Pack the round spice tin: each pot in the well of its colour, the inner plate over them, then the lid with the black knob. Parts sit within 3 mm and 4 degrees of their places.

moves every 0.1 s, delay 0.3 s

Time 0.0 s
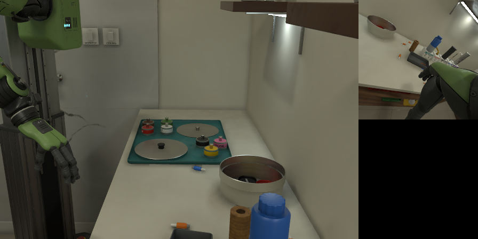C518 R420605450500600500591500459096t515488623i521606624m504606625r487607622e354499468

hold
Rm500498500
Ri498500500m500481499r500489501
Ri496500500m500456485r500458494
Ri495500500m502446462r502437467
Rm502460457r503451448
Ri498500500m502484470r502480459
Rr501497480
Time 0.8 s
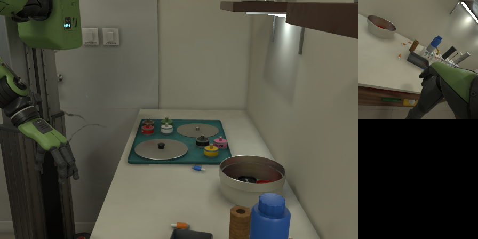C518 R420605450500600500591500459080t515488623i517606624m504560608r488561612e354499468

Rm500499494r500499493
Rm500500496r500500495
B500500502
B500500507
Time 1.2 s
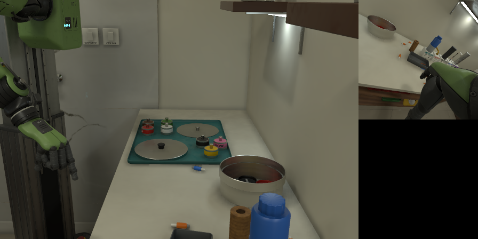C518 R420605450500600500591500459072t515488623i515605624m506544577r490540570e354499468

B500500515
B500500523
R501500501 B500500529
B500500536
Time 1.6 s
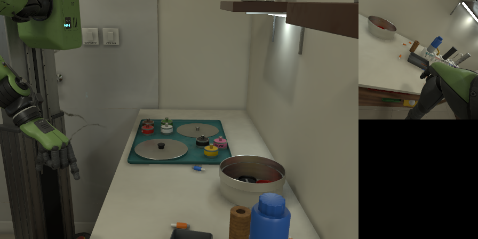C518 R424605451500600500592500461072t515488623i515606624m506544575r490540566e357499468

R501499501 B499500542
B499500549
B500500554
B500500560
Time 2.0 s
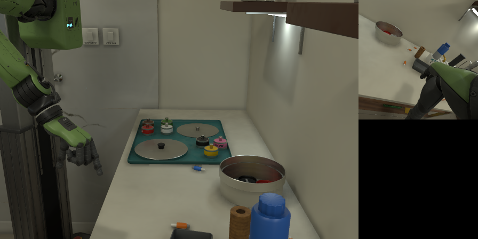C518 R438605457500600500596500470072t515488623i515606624m506544575r490540566e371499467

B500500565
B499500569
R501499501 B499500573
R500499501 B499500577
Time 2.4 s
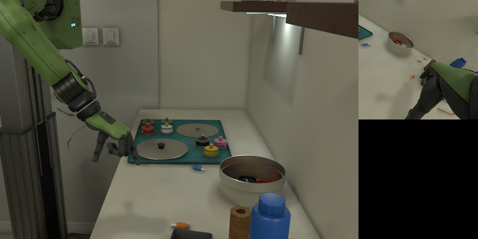C518 R462605472500600500599500488072t515488623i515606624m506544575r490540566e394499469

B500500580
B500500582
B500500584
B499500585
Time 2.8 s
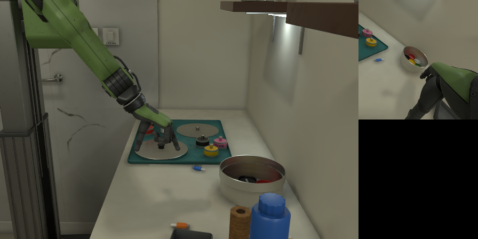C518 R491605500500600500599500514072t515488623i515606624m506544575r490540566e422499478

B499500585
B499500584
B500500584
B500500583
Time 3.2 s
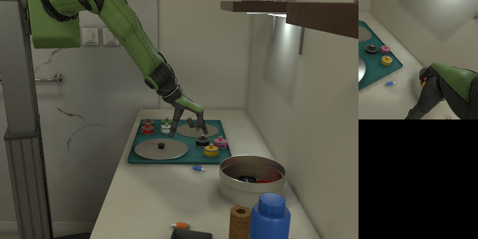C518 R512605533500600500592500538072t515488623i515606624m506544575r490540566e450498495

B499500581
B499500577
B499500574
B500500570
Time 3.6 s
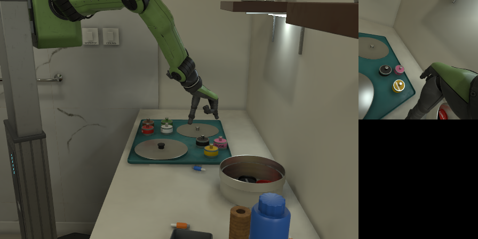C518 R522605566500600500582500557072t515488623i515606624m506544575r490540566e473498519

B500500566
B500500561
R500500500 B499500555
B499500549
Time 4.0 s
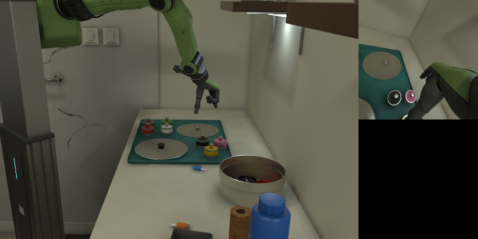C518 R525605599500600500568500573072t515488623i515606624m506544575r490540566e487498542

B500500543
B500500537
B500500530
R501500499 B500500523
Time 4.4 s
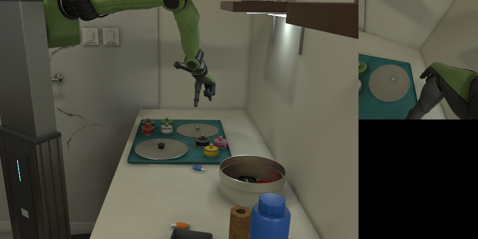C518 R523605622500600500556500583072t515488623i515606624m506544575r490540566e494498561

R500500499 B500500516
R500500498 B500500509
B498500505
B491500508
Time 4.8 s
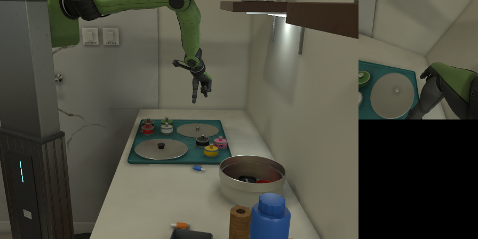C518 R521605634500600500550500587072t515488623i515606624m506544575r490540566e496499570

B480500518
R498498499 B469499529
B459499539
R497498499 B450498547
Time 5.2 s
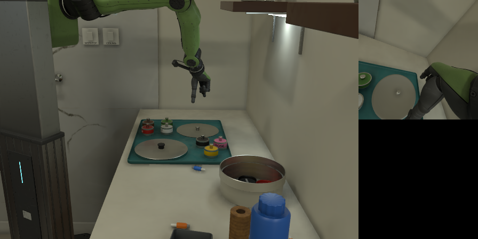C518 R518606635500600500547500588072t515488623i515606624m506544575r490540566e495499570

B443497554
B438497558
R500500500 B435496560
B433496562
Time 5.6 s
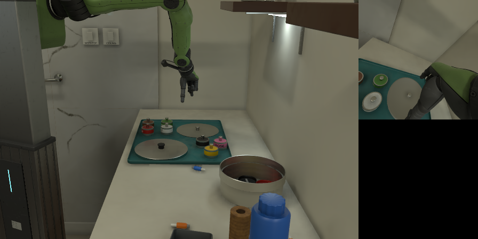C518 R500605636500600500532500595072t515488623i515606624m506544575r490540566e489499570

B433496562
R500500500 B435496559
B439497557
B445497550
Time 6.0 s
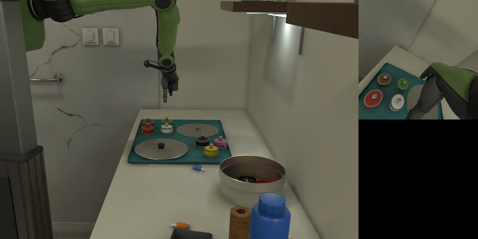C518 R481605634500600500517500599072t515488623i515606624m506544575r490540566e480498566

R501501501 B453498544
B462498536
B471499526
R501501502 B481499516
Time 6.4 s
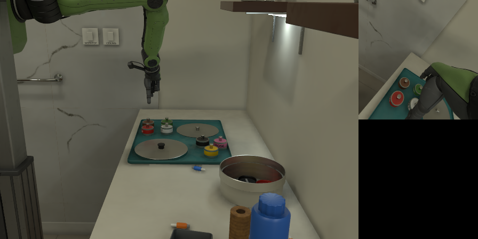C518 R462605628500600500499500600072t515488623i515606624m506544575r490540566e473499562

hold
R501501501
hold
hold
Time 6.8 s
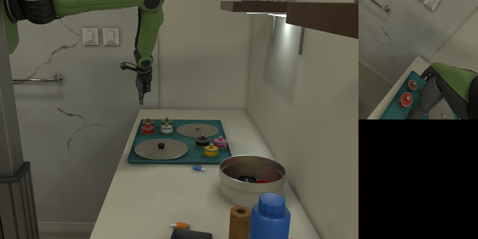C518 R458605626500600500495500600072t515488623i515606624m506544575r490540566e471499560

hold
hold
hold
hold
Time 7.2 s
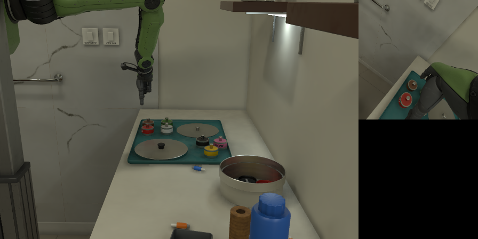C518 R458605627500600500495500600072t515488623i515606624m506544575r490540566e472499560

hold
R502498500504503499500t500508502i500492502
R504495500508506498500t500512501i500489501
R506494500511509497500t500511501i500488501
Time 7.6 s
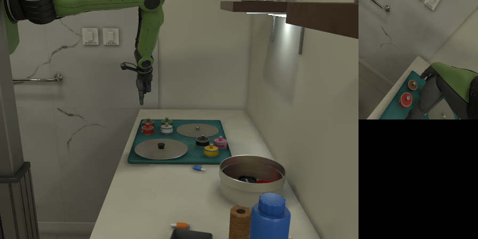C518 R458605627500600500495500600072t515488623i515606624m506544575r490540566e472499560

R506494501512511496500t500511500i500488500
R506494503512512496500t500511500i500488500
R505493505511513496500t500511500i500488500
R505493506510514496500t500511500i500488500
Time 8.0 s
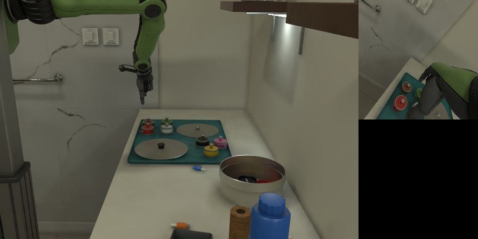C518 R461603628506598516510483598048t515503625i515588626m506544575r490540566e475508547

R504493508509515496500t500510500i500488500
R503492511508516496500t500509500i500488500
R502491515506517496500t500509500i500495500
R501490519504517497500t500506500
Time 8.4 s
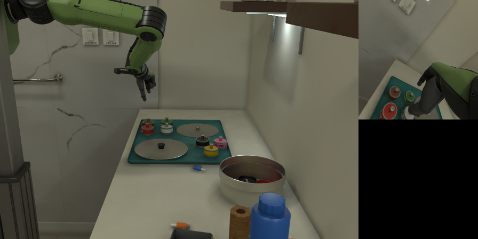C518 R463600631515595527526470592029t515515625i515575626m506544575r490540566e473527533

R500488523501517499500t501512497i502486496m500500498r500500498
R500486525498518501500t500502500i500497500m500500499r500500499
R499483526496517502500t500510498i500491498
R499480525493516504500t502523492i503480492m500500497r500501498
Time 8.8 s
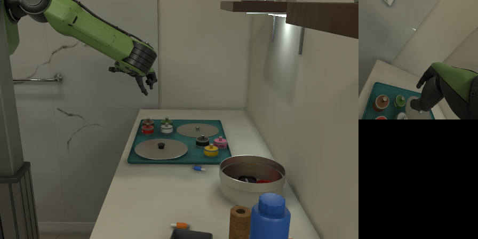C518 R464595639526593526550464579010t516528623i517562624m506544573r490540565e462553533

R500478524492515506500t500498501i499505501m500500501r500500501
R499476522491513507500t499490503
R498476520490511508500
R498478516491508508500
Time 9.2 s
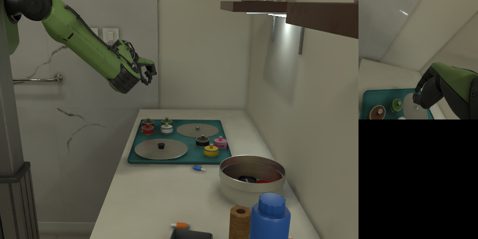C518 R463589648525596512567474569000t516539621i518553622m506544572r490541564e447567554

R498482511493506507500
R499490505
R500496501499501501500
hold
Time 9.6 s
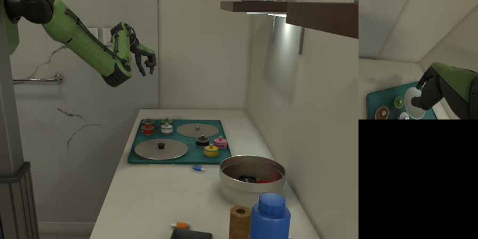C518 R461580655514599496578492562013t515527625i515567625m506544574r490540566e439564573

hold
hold
R500503500
R500508500e500507499
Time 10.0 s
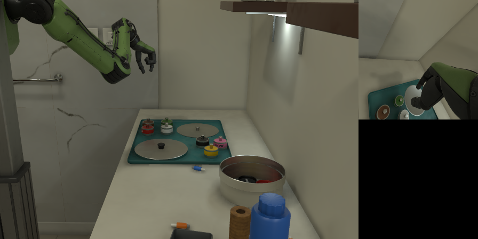C518 R461579655513599495578493562014t515527625i515567625m506544574r490540566e439563575

R500513499e500514500
R500518500e500519500
R500522501e500521499
R500526500e499522498
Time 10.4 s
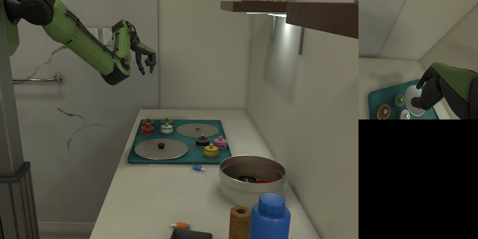C518 R461582655513599495578493562014t515527625i515567625m506544574r490540566e439566574

R500525500e500522498
R499521500e500521500
R499520500e500521501
R499520500e500521500
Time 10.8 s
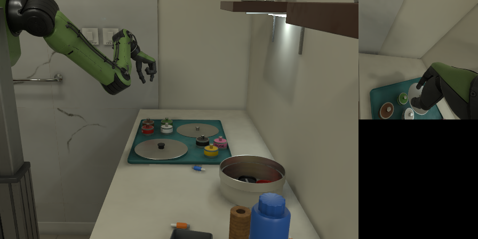C518 R462594655513599495578493562014t515527625i515567625m506544574r490540566e439576574

R500521500e500521500
R500521500e500521500
R500521500e500521500
R500521501e500521500
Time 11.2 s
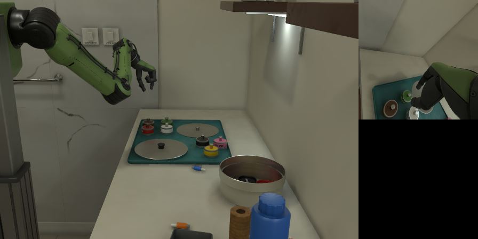C518 R462603655513599495578493562014t515527625i515567625m506544574r490540566e439585574

R500521501e500521500
R499520500e500521500
R499521500e500521500
R500521500e500521500
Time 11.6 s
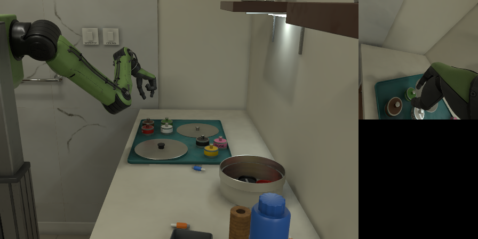C518 R462611655513599495578493562014t515527625i515567625m506544574r490540566e439594574

R500521500e500521500
R500521500e500521500
R499520500e500521500
R499516500e500520502
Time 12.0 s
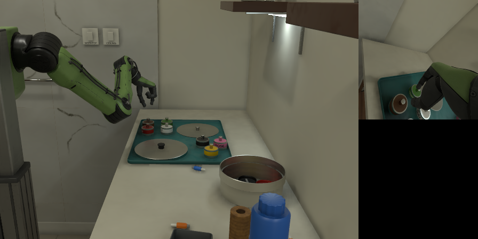C518 R462620655513599495578493562014t515527625i515567625m506544574r490540566e439604574

R500510500e501515502
R500505500e500507501
hold
hold
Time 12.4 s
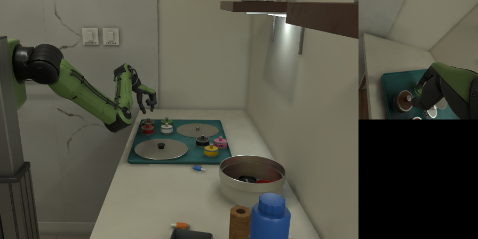C518 R462627655513599495578493562014t515527625i515567625m506544574r490540566e439612575

hold
hold
R500511499
R500521499500499500500
R499523499500498500500
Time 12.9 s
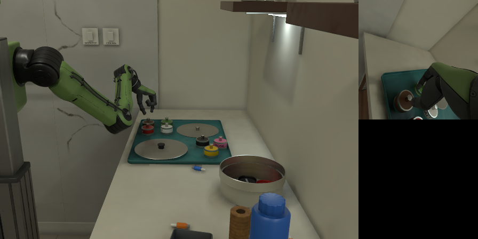C518 R462628655513599495578493562014t515527625i515567625m506544574r490540566e439612575

R499518499500498500500
R499511499
hold
hold
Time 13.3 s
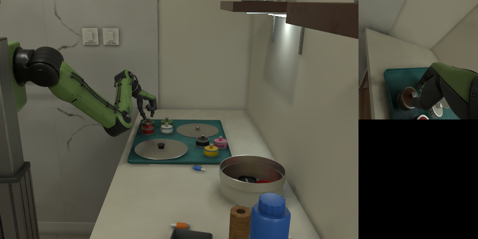C518 R461635655513599495577493563014t515527625i515567625m506544574r490540566e438615571

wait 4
Rt501504500i500497500
Rt500506500i500495500
Ri500495500
Rt500505500i500495500
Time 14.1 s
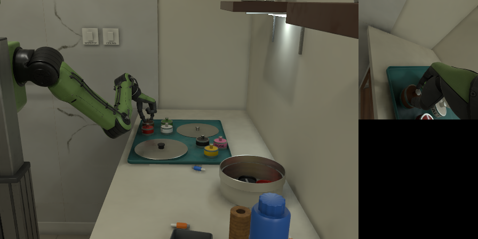C518 R461637655513599495577493564011t515529625i515565626m506544574r490540566e438615571

Rt500505500i500495500
Rt500505500i500498500
Rt500505500
Rt501504498i501494498m500500499r500500499
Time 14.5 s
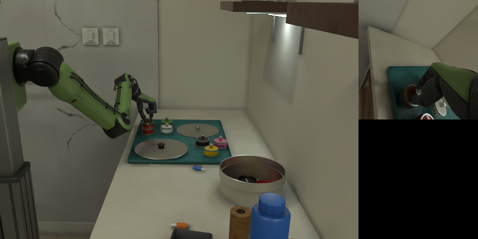C518 R461637655513599495577493564003t515534625i515561626m506544574r490540566e438615571

R501499500t501505498i501492498m500500497r500500497
R501487500500501500500t501506498i502491498
R500472500500503500500i501493498m500500497r500500497
R501457499500505500500m500500497r500500497
R505450497500507500500m500500497
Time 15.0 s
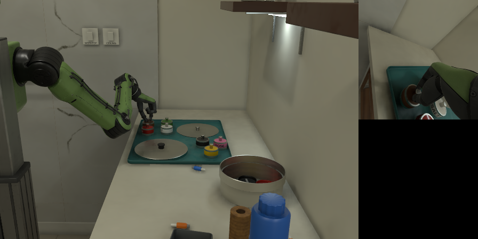C518 R461637654513599495577494563002t515535625i516559626m506544572r490540564e438615572

R520456488500513500500
R534469479500520500500m500500498r500501499
R543484474500525500500
R546495472500527500500
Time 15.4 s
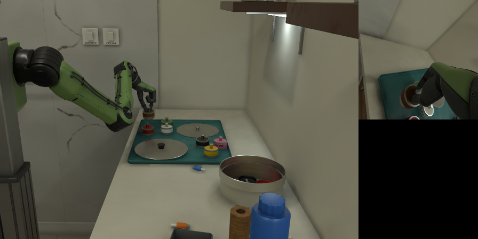C518 R465617652512599493584493553002t515535625i516559626m506544569r490540561e442607578

R547499472500527499500
R548500472500526499500
R548501471499526500500
R547501470500525500500
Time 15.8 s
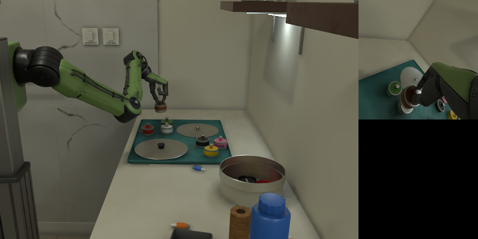C518 R482612643509599490597493522002t515535625i516559626m506544568r490541560e451599575

R539500473500521499500
R530499479500515499500
R517500487500508499500
hold
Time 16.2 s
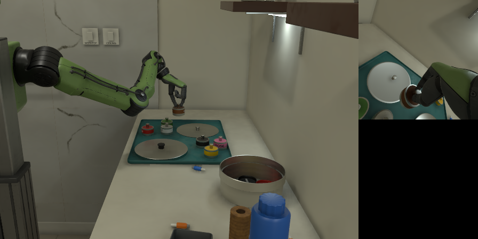C518 R502613631504599487599493484002t515535625i516559626m506544568r490541560e457592574

hold
R499499500
R499499500500500500500
hold
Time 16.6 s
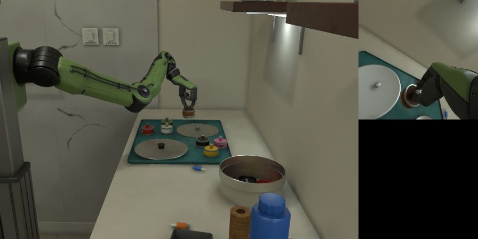C518 R508613626504599487596493474002t515535625i516559626m506544568r490541560e458590573

B500500497
B500500489
B500500477
R501500499 B500500464
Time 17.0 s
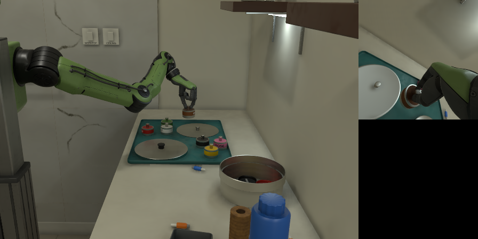C518 R508613626504599487596493474002t515535625i516559626m506544568r490541560e458590573

R502500498 B500500452
B500500442
R500499499 B500500435
R500499499 B500500429
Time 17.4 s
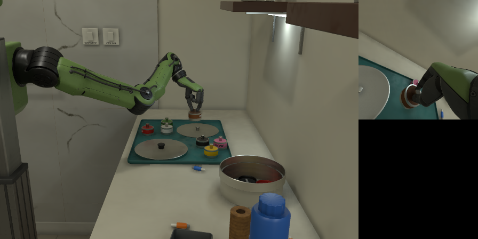C518 R518613610503599486593493464002t515535625i516559626m506544568r490541560e463590562

B499500425
B499500423
B499500424
B499500427
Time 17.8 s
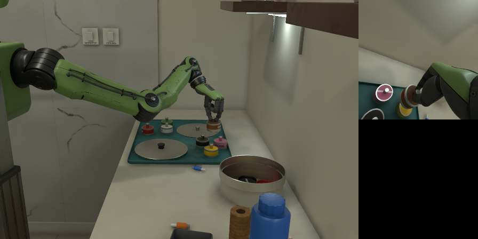C518 R535613573499599486584493446002t515535625i516559626m506544568r490541560e471590537

R499499500500500500500 B499500432
R499499500 B499500438
B499500448
R499500501 B499500458
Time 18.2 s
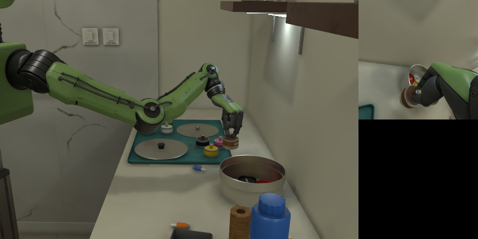C518 R543613530496599486570493429002t515535625i516559626m506544568r490541560e472590510

B500500470
R499500502 B500500483
R499499503
R499499502
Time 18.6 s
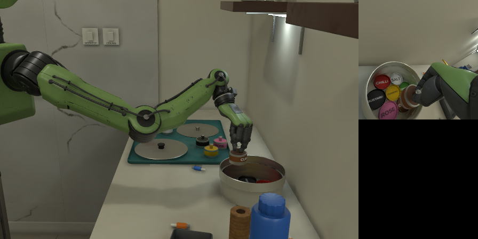C518 R543613503494599487559493420002t515535625i516559626m506544568r490541560e471590493

hold
hold
hold
R499505490500507500500
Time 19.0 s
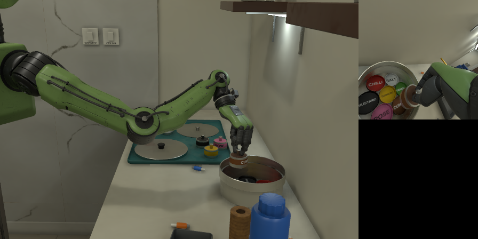C518 R543613503494599487559493420002t515535625i516559626m506544568r490541560e470590492

R498511482500513500500
R496521485500513500500
R494529494500510500500
R496534499500506500500
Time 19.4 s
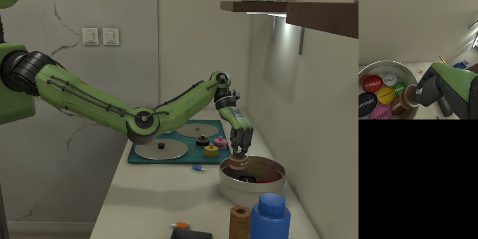C518 R542616499493599488549493413002t515535625i516559626m506544568r490541560e470590492

R498533501
R499529500
R500523500
R500517500
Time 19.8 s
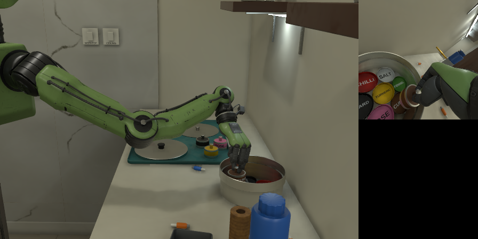C518 R541630498492599488542493410002t515535625i516559626m506544568r490541560e468594493

R500511501
hold
hold
Rt501505498i501496499
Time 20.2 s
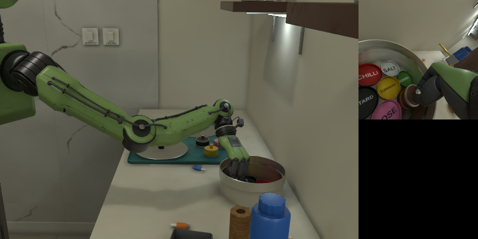C518 R541637498492599489542493410002t515535625i516559626m506544568r490541560e467597494

Rt500502500i500499500
R500499500t500499500i500501500
R500496500t500498500i500502500
R500482500t500496500i499503500
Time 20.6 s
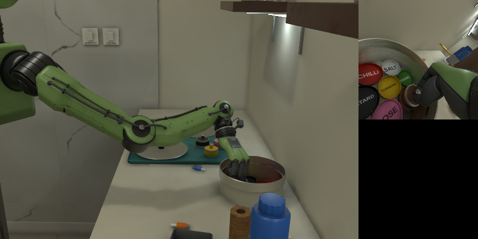C518 R541637498492599489543493410002t515535625i516560626m506544568r490541560e467597494

R499467502t500496500i499504500
R499456509500494500500t500496500m500500502r500499503
R499456519500486500500t500498500m500499504r500499504
R494469536500478500500m500499505r500499504
